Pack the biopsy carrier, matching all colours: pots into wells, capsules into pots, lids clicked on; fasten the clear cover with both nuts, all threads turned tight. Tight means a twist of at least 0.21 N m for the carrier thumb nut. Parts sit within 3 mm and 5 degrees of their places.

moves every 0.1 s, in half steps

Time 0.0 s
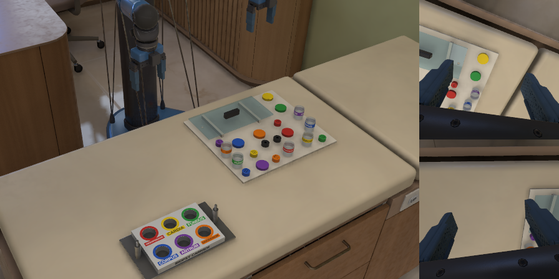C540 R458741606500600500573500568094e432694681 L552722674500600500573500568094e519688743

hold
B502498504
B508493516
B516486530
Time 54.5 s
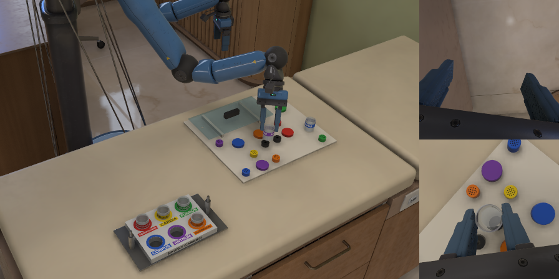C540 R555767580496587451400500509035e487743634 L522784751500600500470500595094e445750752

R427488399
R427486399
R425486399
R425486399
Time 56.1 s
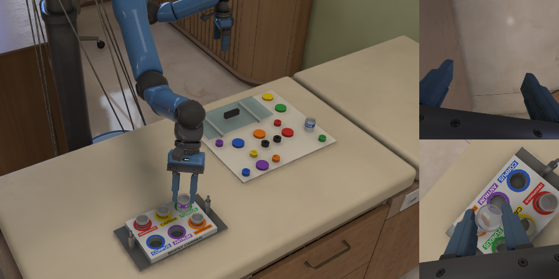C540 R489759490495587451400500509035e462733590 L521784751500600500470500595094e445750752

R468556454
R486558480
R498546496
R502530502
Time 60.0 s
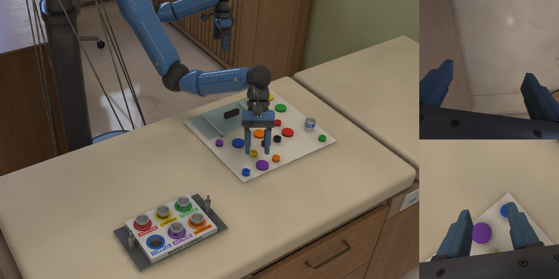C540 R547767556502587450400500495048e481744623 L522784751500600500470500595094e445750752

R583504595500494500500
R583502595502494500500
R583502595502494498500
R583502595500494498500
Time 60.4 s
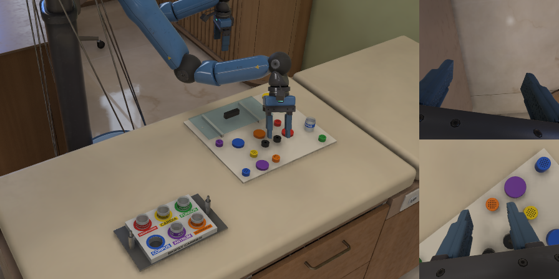C540 R566768577505587450400500490048e490740631 L522784751500600500470500595094e445750752

R581502593500494500500
R581502593500494500500
R581502593500494498500
R575502585502494498500
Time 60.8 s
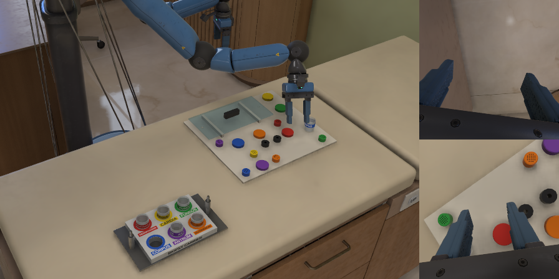C540 R584769598507586450401500486048e502731639 L522784751500600500470500595094e445750752

R563504573502494500500
R545508554
R528512534
R514512516
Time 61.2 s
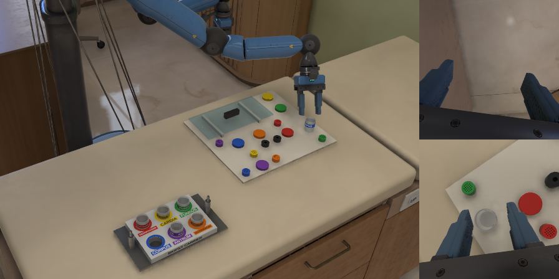C540 R595771611508587450401499484048e511721645 L522784751500600500470500595094e445750752

R506508504
R502504500
hold
hold
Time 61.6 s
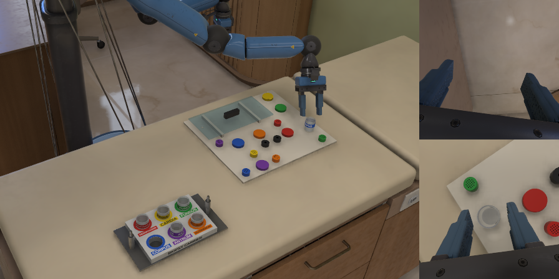C540 R596772612508587451401500483048e511720645 L522784751500600500470500595094e445750752

hold
R502504498
R506512496
R504524498
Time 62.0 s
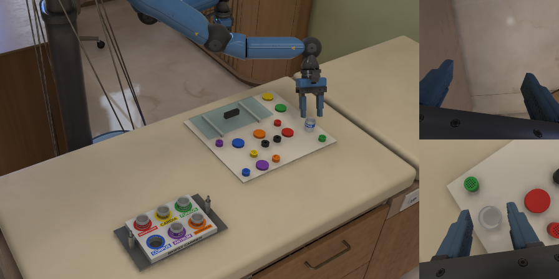C540 R597774611508587451401500483048e512719645 L522784751500600500470500595094e445750752

R500532500
R500526500
R502516500
hold
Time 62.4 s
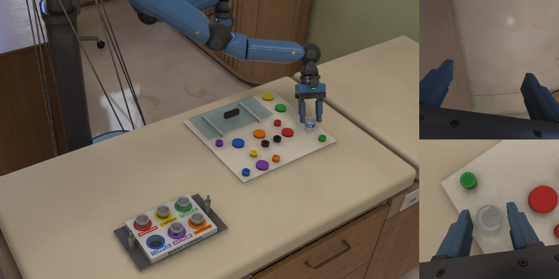C540 R597779611508587451401500483048e513718645 L522784751500600500470500595094e445750752

hold
hold
R498500500500498500484
hold
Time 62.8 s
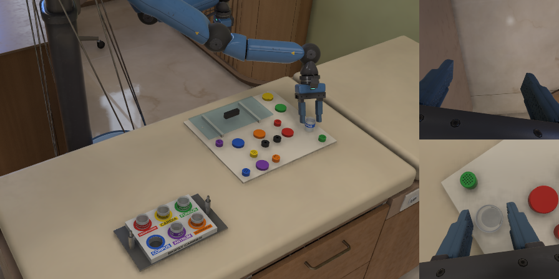C540 R597779611509587451402500482048e513718645 L522784751500600500470500595094e445750752

hold
hold
hold
hold
R492480492500502500496
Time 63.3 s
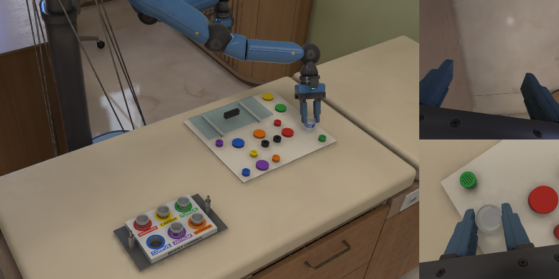C540 R596779611508587451402500483035e512718645 L522784751500600500470500595094e445750752

R480462478
R458466452500502500500
R435476431
R421482415500504500500
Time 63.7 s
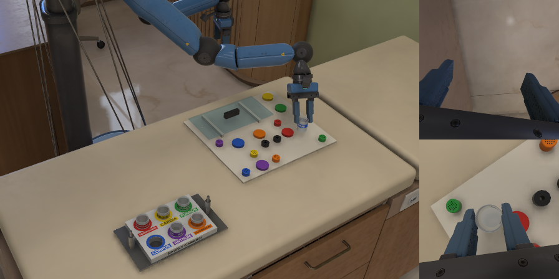C540 R586772599508587451401501484035e504729640 L522784751500600500470500595094e445750752

R417486409
R415488409498504502500
R415486411498504502500
R417486411500504500500
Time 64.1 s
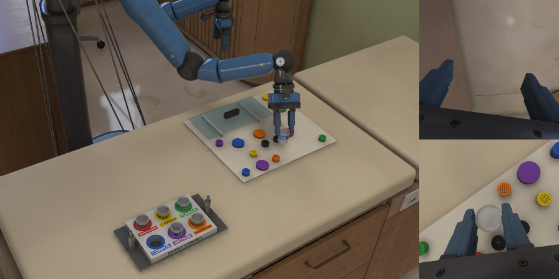C540 R567769579507587451401500487035e491739633 L522784751500600500470500595094e445750752

R417486411500504500500
R417486411
R417486409500504502500
R417486409500504500500
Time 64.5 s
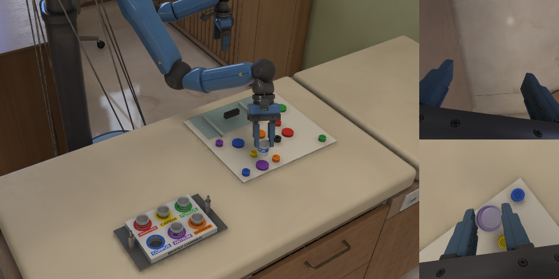C540 R548766558505587451401500489035e481744625 L522784751500600500470500595094e445750752

R417486411498504500500
R417488411498504500500
R417486411500504500500
R417486411500504500500
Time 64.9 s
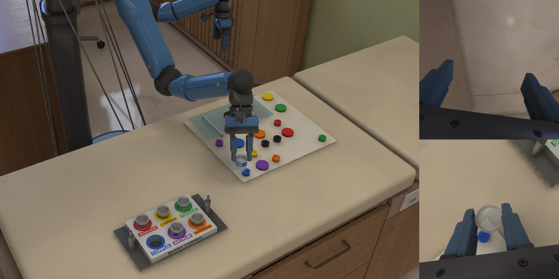C540 R530763538504587451400500492035e474745617 L522784751500600500470500595094e445750752

R417486411
R417486411498504500500
R419484411
R419484411500504502500
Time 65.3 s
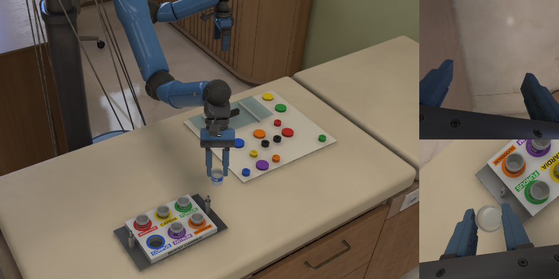C540 R511760518503587450400500494035e468744608 L522784751500600500470500595094e445750752

R417486411
R417486411500504500500
R417486411
R417486411498504500500
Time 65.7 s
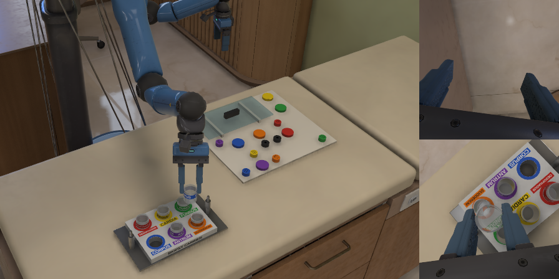C540 R492757498501587451400500497035e462738596 L522784751500600500470500595094e445750752

R417486413498504500500
R419494413500504500500
R423508419
R445538443498502500500
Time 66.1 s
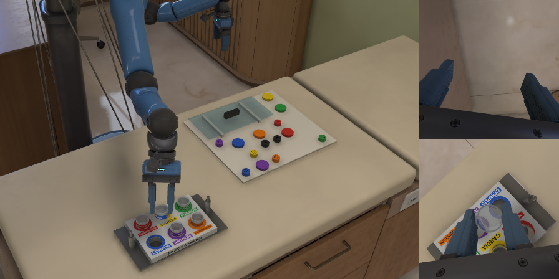C540 R475758479500587450400500500035e455729583 L521784751500600500470500595094e445750752

R470564468498502500500
R490564488
R500546498
R502528504
